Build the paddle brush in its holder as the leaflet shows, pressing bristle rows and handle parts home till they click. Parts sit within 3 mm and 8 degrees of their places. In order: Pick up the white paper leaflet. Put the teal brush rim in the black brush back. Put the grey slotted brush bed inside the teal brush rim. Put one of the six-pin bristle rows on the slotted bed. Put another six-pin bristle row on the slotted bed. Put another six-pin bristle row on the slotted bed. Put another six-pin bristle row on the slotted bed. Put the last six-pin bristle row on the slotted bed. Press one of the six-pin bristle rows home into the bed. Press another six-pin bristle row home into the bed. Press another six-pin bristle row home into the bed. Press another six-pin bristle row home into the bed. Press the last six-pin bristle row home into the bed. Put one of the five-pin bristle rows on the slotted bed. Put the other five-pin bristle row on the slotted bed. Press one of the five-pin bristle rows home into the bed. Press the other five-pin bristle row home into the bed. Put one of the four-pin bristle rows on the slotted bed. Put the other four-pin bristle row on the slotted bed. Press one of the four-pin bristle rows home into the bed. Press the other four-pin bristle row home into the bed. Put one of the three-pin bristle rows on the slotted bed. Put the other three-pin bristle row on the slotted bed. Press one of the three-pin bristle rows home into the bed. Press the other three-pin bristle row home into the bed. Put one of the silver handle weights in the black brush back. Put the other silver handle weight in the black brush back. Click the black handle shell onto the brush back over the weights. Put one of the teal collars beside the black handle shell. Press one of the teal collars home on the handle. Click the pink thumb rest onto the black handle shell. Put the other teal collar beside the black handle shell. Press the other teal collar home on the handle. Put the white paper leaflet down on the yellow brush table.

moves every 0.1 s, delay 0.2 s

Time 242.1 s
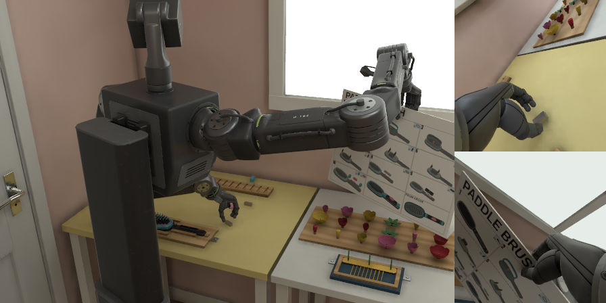C524 R614622578500600500567500574000t512530605i516542605m504541603r489538602l477541592e568596494 L491734634500600500424500435030t513482605i520440605m505440605r492466556l482467550e400684601

L498509500
L498513500
L498513500
L498510500
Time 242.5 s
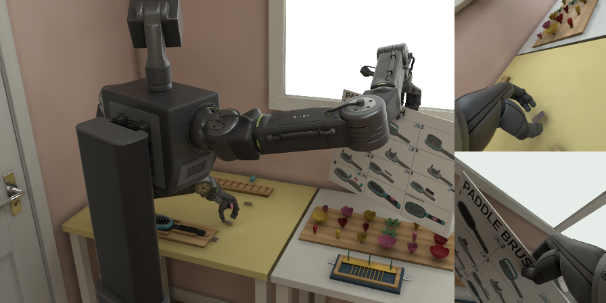C524 R614622578500600500567500574000t512530605i516542605m504541603r489538602l477541592e568596494 L491735634500600500423500436030t513482605i520440605m505440605r492466556l482467550e400684602

hold
hold
Lt500496500i500503500m500503500
Lt500494500i500506500m500505500
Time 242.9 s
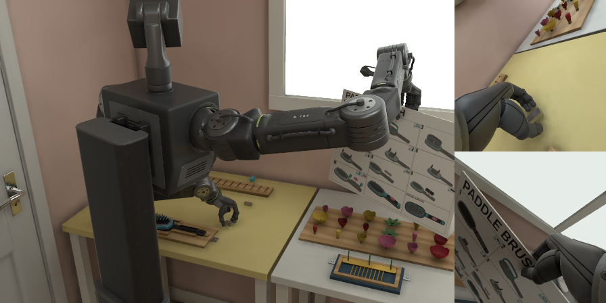C524 R614622578500600500567500574000t512530605i516542605m504541603r489538602l477541592e568596494 L491739634500600499423500436030t513482605i520440605m505440605r492466556l482467550e400684601

Lm500505500
Lt500495500i500506500m500505500
Lt500496500i500506500m500505500
Lt500495500i500506500m500505500
